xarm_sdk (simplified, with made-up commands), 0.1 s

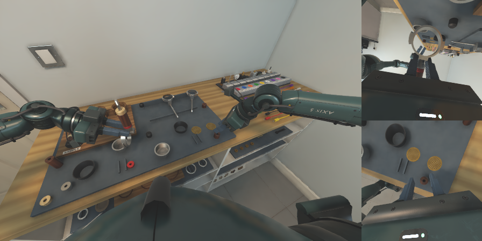R 430 -222 80, 33 34 -88, 72 -70 -1, 39. L 401 131 151, 0 -90 -43, 100 0 1, 20. Base. Camera 110 -12 456, 71 -10 -70, -14 -99 0
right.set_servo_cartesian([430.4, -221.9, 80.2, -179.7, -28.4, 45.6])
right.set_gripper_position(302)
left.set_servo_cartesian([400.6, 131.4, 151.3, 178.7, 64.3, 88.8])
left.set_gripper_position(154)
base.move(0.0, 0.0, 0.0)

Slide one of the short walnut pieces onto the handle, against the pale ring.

right.set_servo_cartesian([430.2, -225.1, 78.2, -179.9, -28.3, 45.5])
left.set_servo_cartesian([400.5, 131.7, 151.6, 178.7, 64.4, 88.8])
left.set_gripper_position(0)
base.move(0.0, 0.1, 0.0)
